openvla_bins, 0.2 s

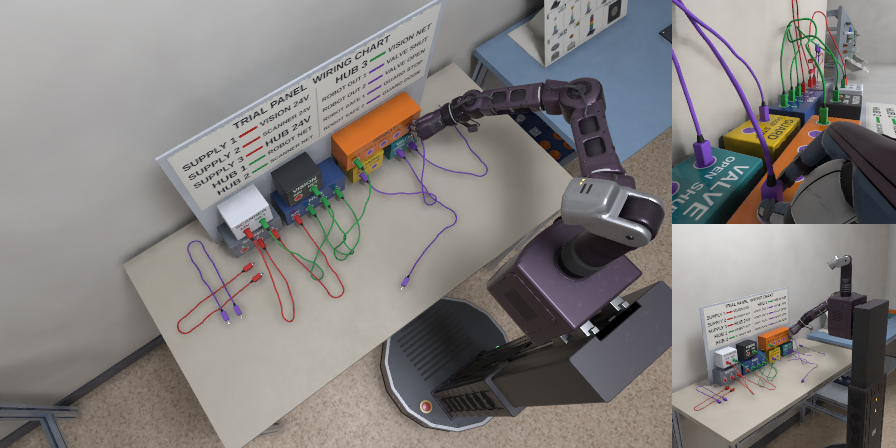R 229 -279 1379, -45 -21 87, -70 69 -20, 2, tips 16 28 104, 14 48 106, 6 37 53, -8 36 47, -18 35 43. Base. Camera 1322, -1 -38 -92

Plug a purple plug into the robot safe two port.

130 130 127 128 128 128 0 129 119 133 126 138 134 128 128 128 128 128 128 128 128 128 128 128 128
